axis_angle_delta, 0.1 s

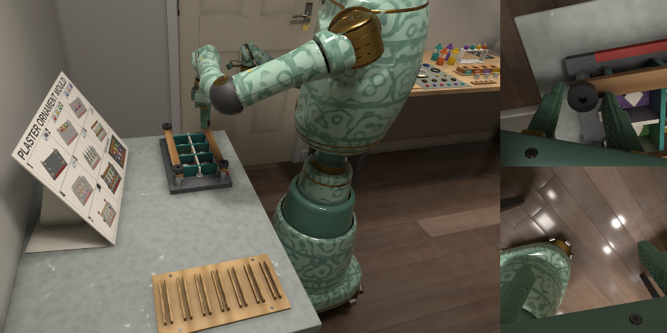R 356 -384 -10, 0 0 -100, 0 -100 0, 110. L 440 33 84, 0 0 -100, -3 100 0, 40. Base. Camera 201 1098 679, 6 -82 -58, -99 -13 8

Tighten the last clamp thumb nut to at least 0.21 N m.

right position: 0.0 0.0 0.0
left position: 0.0 0.0 0.0; rotation: 0.00 0.00 1.00 28.0
base: 0.0 0.0 0.0
